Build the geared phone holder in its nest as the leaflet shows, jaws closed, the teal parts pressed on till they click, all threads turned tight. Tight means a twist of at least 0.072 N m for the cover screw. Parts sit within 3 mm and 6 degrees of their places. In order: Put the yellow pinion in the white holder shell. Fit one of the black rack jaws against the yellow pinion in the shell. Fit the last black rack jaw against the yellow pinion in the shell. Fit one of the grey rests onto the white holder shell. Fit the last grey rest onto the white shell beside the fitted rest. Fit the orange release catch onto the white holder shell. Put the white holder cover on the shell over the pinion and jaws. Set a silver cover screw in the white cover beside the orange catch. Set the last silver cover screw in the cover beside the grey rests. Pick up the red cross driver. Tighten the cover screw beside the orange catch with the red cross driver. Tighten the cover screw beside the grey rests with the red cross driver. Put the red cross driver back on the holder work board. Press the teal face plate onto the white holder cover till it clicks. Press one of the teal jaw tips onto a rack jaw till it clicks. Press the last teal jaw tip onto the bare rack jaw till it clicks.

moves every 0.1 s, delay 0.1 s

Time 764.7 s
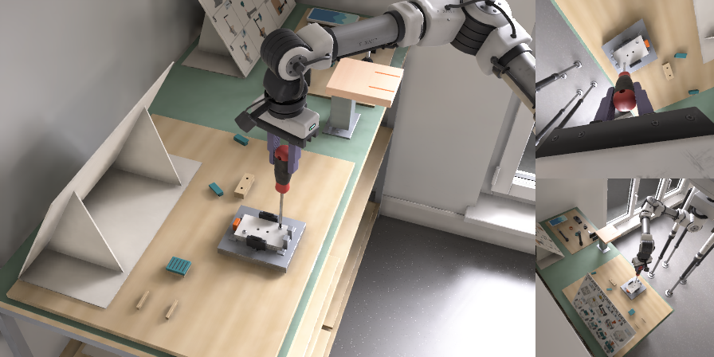C543 R508692466501600499428501569031e591639499

R501503498500561500500e502498500
R500503498500561500500
R499503498500561500500e500499500
R499503498500561500500e498504501
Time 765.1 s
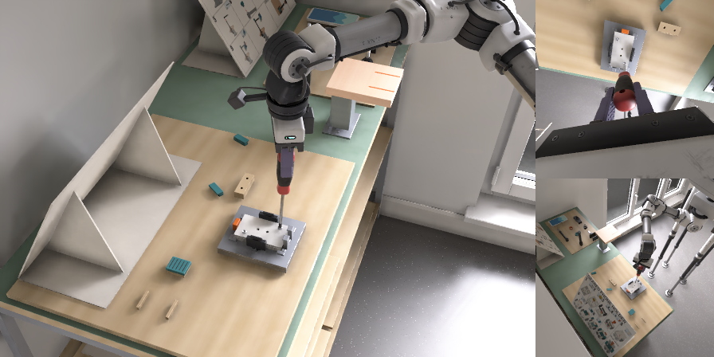C543 R508692464500600499513501599031e592635498

R498503498500560500500
R498503499500560500500e499497498
R498503499500561500500e497502499
R497503499500561500500
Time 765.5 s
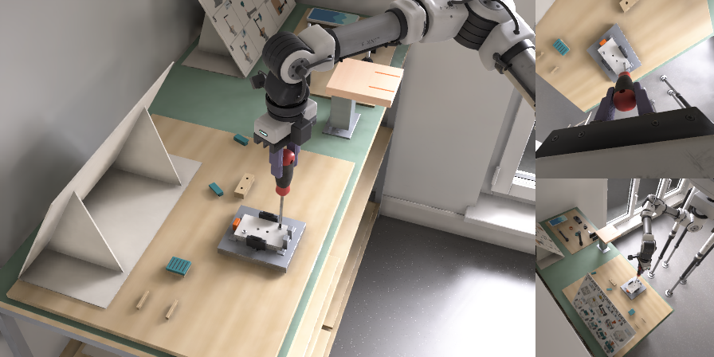C543 R508692463500600499582501557031e591636498

R497503500500561499500e496503499
R497503500500561499500e496503499
R497502501500557499500
R498499501500535499500
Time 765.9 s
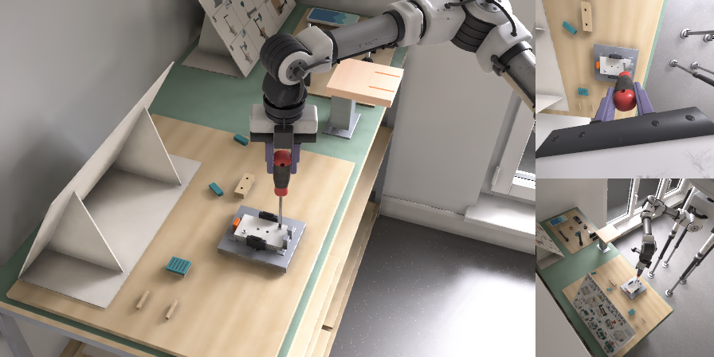C543 R507692463499600500598500480031e590636497

R500496501500507499500
R502496500501475500500
R503497500502452500500
R503499501501440500500
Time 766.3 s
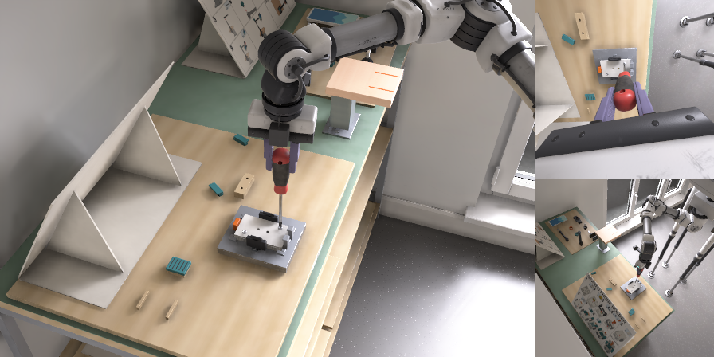C543 R507691463500600500600500501031e590636498

R502500501501438500500
R503500502500438500500
R503500502500437501500
R502500503500437500500
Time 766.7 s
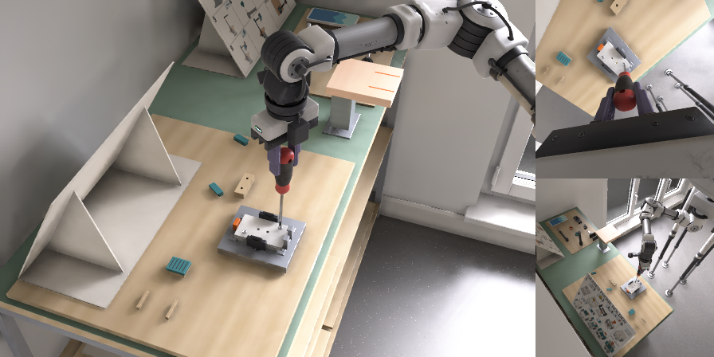C543 R508691464500600500564500577031e590642500

R501500503501437500500
R500500503501437500500
R500499503501437501500
R499500503500438501500
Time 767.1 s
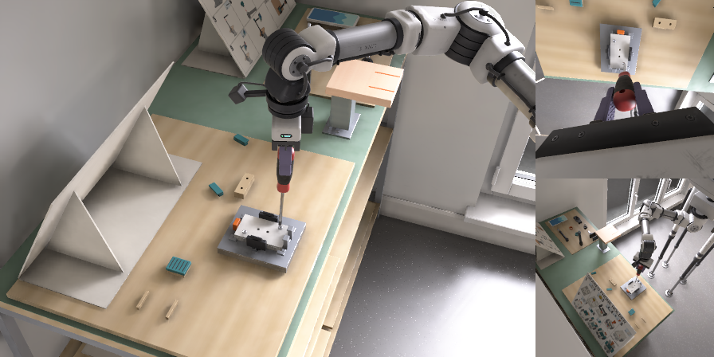C543 R508691465500600500482500598031e590646501

R498500503501438500500
R497500502501437500500
R497500502501437500500
R498500501500437500500e498500499
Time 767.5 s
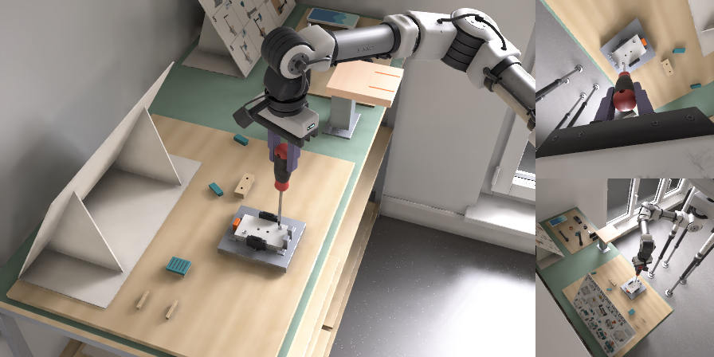C543 R507691466500600500414500550031e589650501

R497499501501437500500e499493498
R497499500501437500500
R497500499501437500500
R497501498500437500500
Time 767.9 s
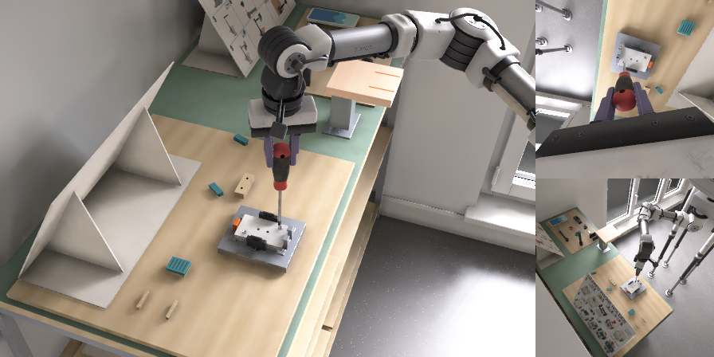C543 R506691466500600500406500466031e588649500

R497500498500437500500e498498498
R498499497501438500500e500492498
R499499497501442501500
R500501497500461500500
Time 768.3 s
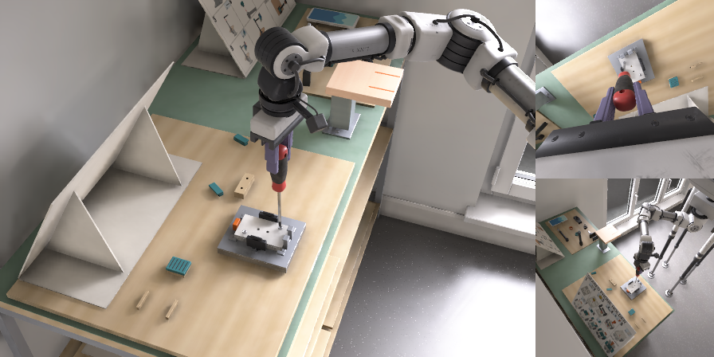C543 R505691465500600500463500407031e587648500

R500504500500486500500
R500504501500511500500
R500504502500525500500
R500502501500522500500
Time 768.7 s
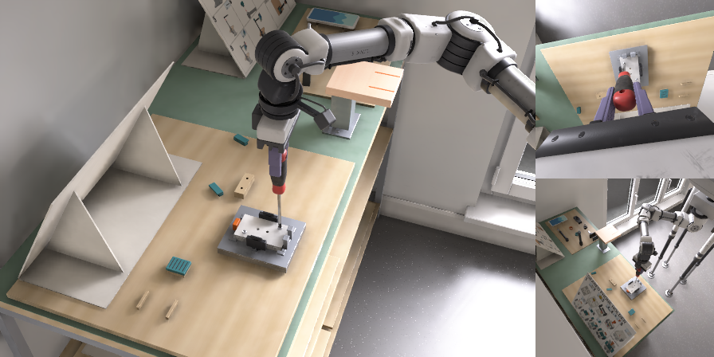C543 R505692465500600500466500406031e587649500

hold
hold
hold
R500503501500523500500
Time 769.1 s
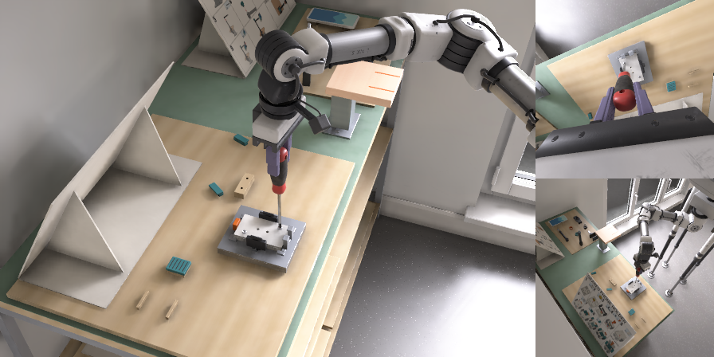C543 R505692465500600500453500412031e587649500

R501503502499546500500
R502503502499559500500
R502503502499560500500
R502503501499561500500
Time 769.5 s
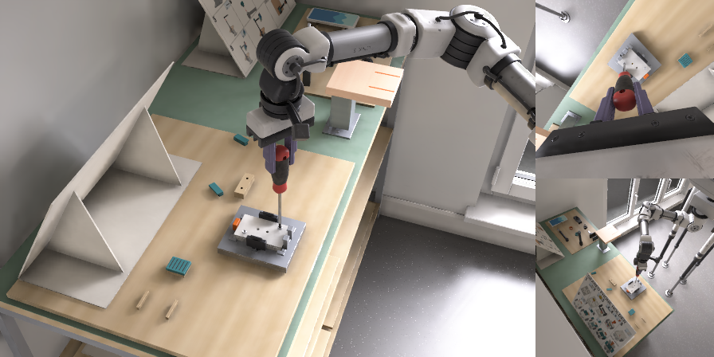C543 R506692466500600500407500463031e588646500

R502503501499561500500
R503503500500561500500
R503503500500560500500
R502503499500560500500
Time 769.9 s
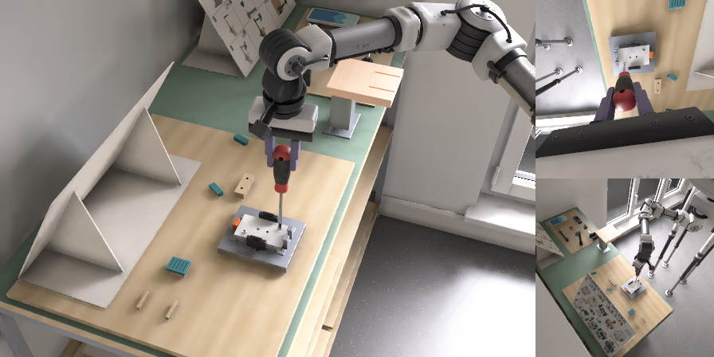C543 R507692466500600500406501535031e590643500

R502503499500561500500
R501503498500561500500
R501503498500561500500
R500503498500561500500e501497499
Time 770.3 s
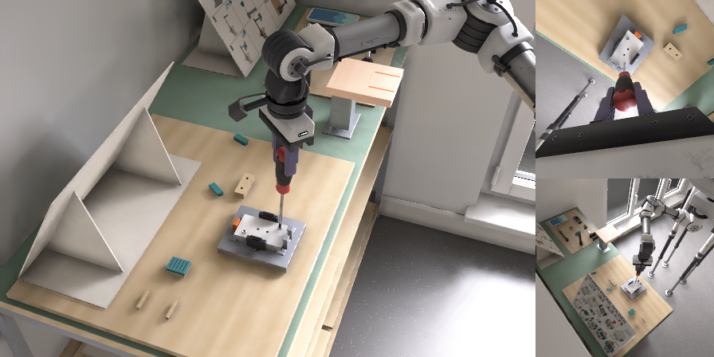C543 R508692465500600499462501593031e591638499

R500503498501561500500
R499503498500561500500e499504501
R499503498500560500500e499503501
R498503498500560500500
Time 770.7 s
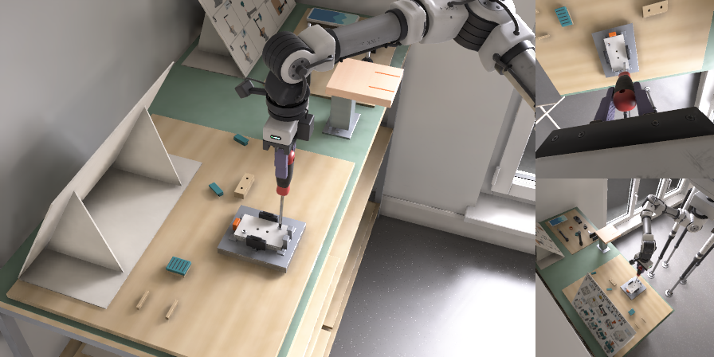C543 R508692464500600499552501585031e591637498

R498503499500561500500e497499498
R497503499500561499500e496503499
R497503500500561499500
R497503500500561499500e497499498
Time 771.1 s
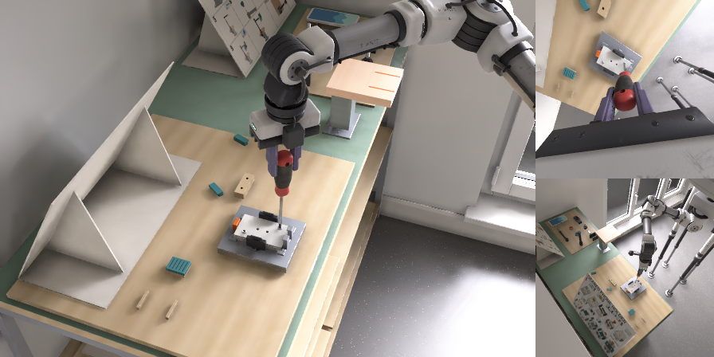C543 R507692463500600499596501529031e591636498

R498502501500556499500e497504500
R499499501500534499500
R500496501500507499500
R502496500501476500500
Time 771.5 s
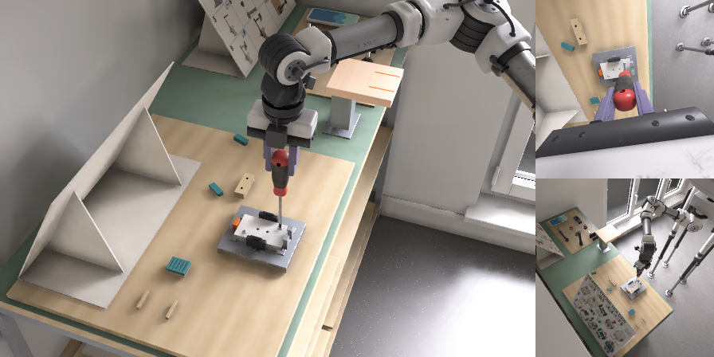C543 R506692463500600499596500471031e590637498

R503497500502452500500
R503500501501440500500
R503500501501438500500
R502500502500438500500e503508504
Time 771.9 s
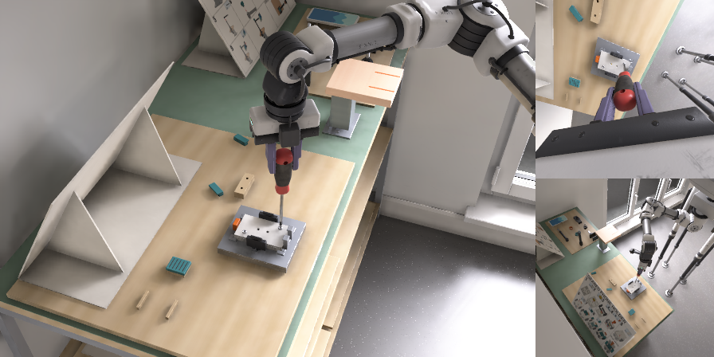C543 R508691463500600500590500543031e590640499

R502500502500437500500
R502500503501437500500
R501500503501437501500
R500500503501437500500
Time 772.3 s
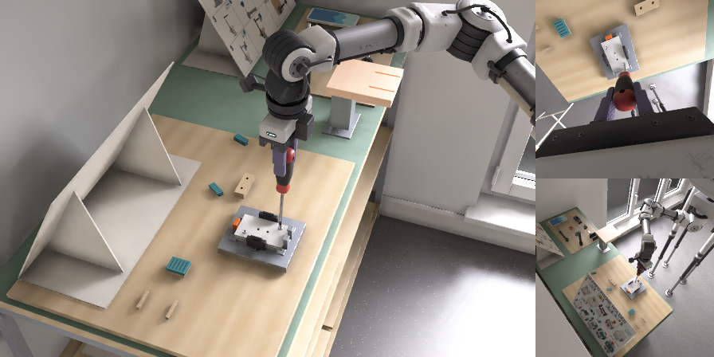C543 R508691464500600500536500593031e590643500

R500500503500437500500
R499499503500437500500
R499500503501438500500
R497499502501438501500
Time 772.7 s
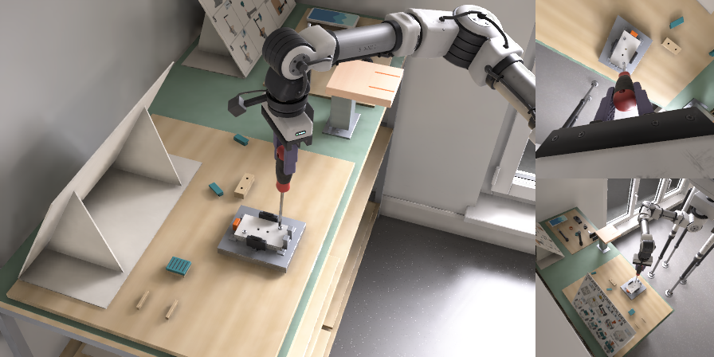C543 R508691466500600500443500582031e589648501

R497500502501437500500
R497500501501437500500e499498499
R497500500501437500500
R497499500500437500500
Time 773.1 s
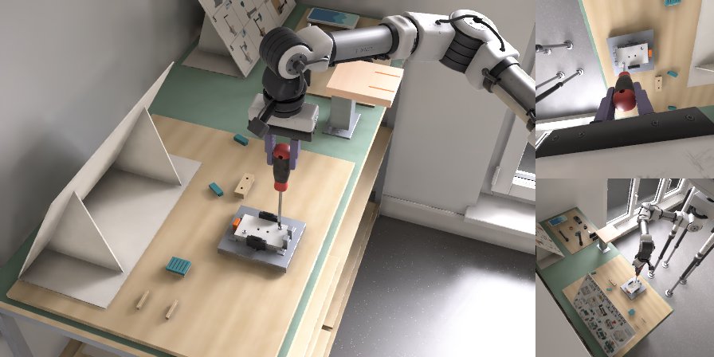C543 R507691466500600500400500509031e588648500

R497500499500437500500
R497500499501437500500e496502498
R497500498501437500500e499490497
R498499497501437500500
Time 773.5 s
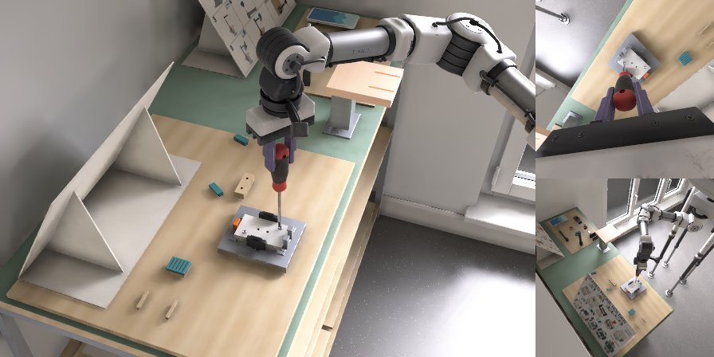C543 R506692466500600500429500430031e587649500

R499500497500442500500
R500502498500462500500
R500504500500486500500
R500504500500511500500
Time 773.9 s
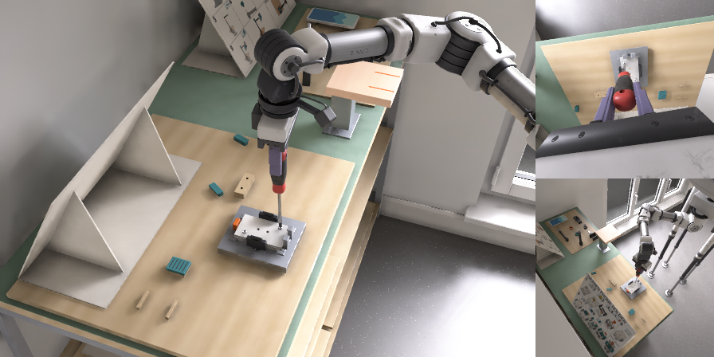C543 R505692465500600500476500403031e586650500

R500504501500525500500
R500503501500522500500
hold
hold
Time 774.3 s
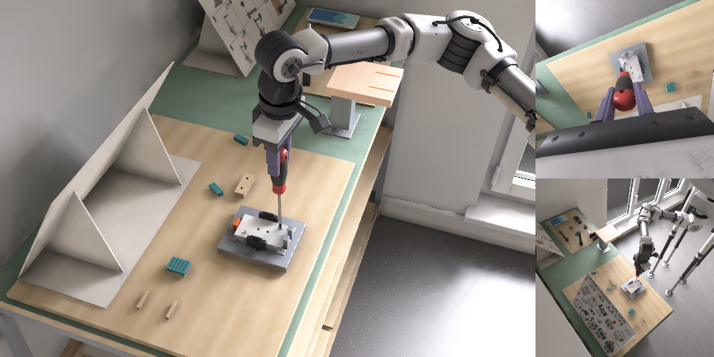C543 R505693465500600500453500412031e587649500

hold
R501503501500525500500
R502503502499549500500
R502503502499563500500
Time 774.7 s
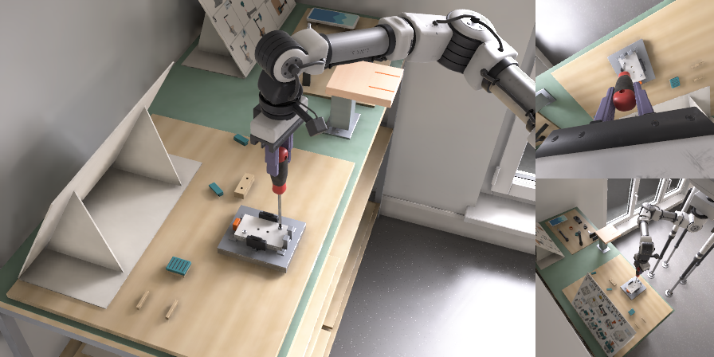C543 R506693466500600500428500430031e587648500

R502502502499564500500
R502502501500564500500
R503503500500564500500
R503502500500564501500
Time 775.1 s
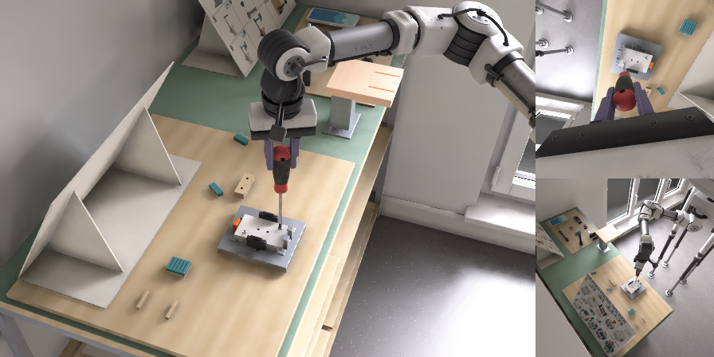C543 R507693466501600500401501510031e589644500

R503502500499565501500
R502503499499565500500
R501503498500564500500
R501503498500564500500
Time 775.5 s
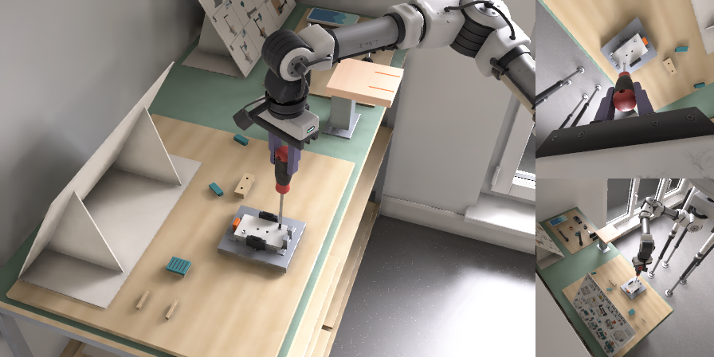C543 R508693466500600499436501577031e591640500

R501503498500560500500
R500503499500540500500
R500503500501518500500
hold
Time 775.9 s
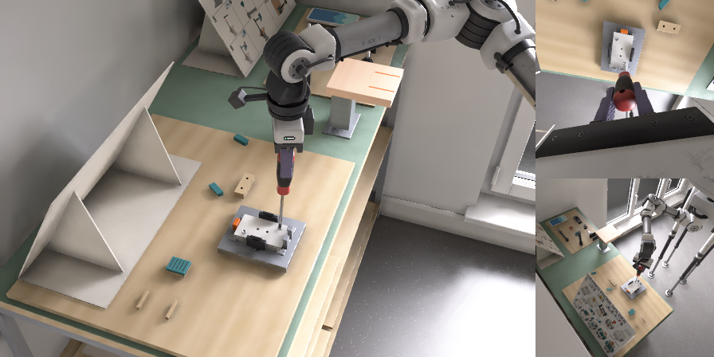C543 R508693464500600499499501600031e592635498

hold
hold
R499502501500511500500e499508503
R499502500500523500500e498510503
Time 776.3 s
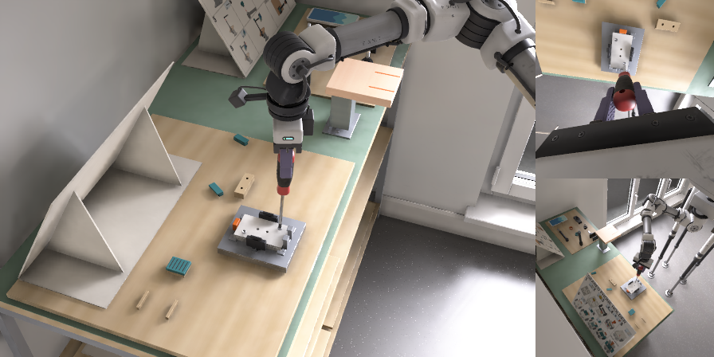C543 R508693464500600499500501600031e592635498

R499503500500530500500
R500503500501531500500
R500503500501531500500
R499503500501531500500e499501500
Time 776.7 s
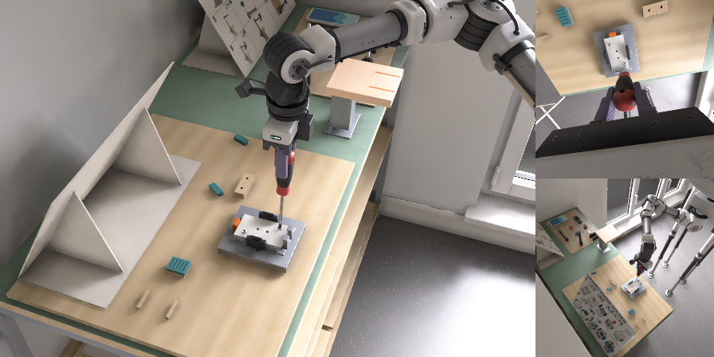C543 R508693464500600499543501590031e592635498

R499502500501531500500e498508502
R499502500501530500500
R499502501501523500500
R500500501500490500500
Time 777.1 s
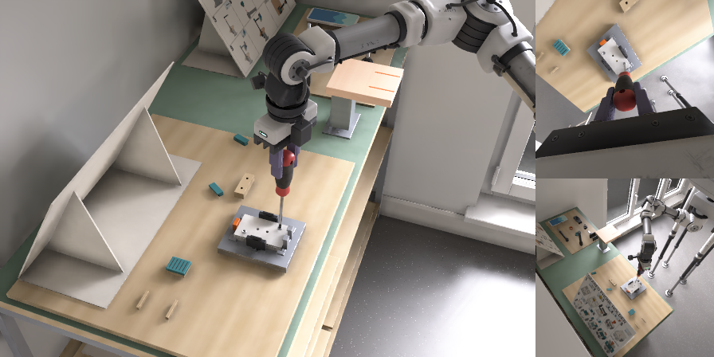C543 R508693463500600499571501570031e591637498

hold
hold
hold
hold
R500501499501507500507
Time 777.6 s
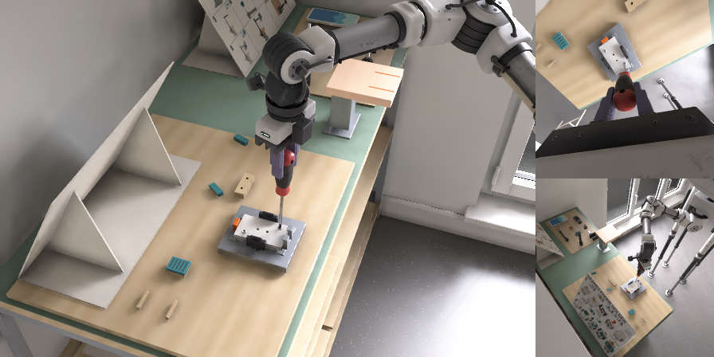C543 R508693464500600499562501579031e591638499

R499501498501513500500
R499501498501511500500
R500501499501504500500
R500500500500497500500
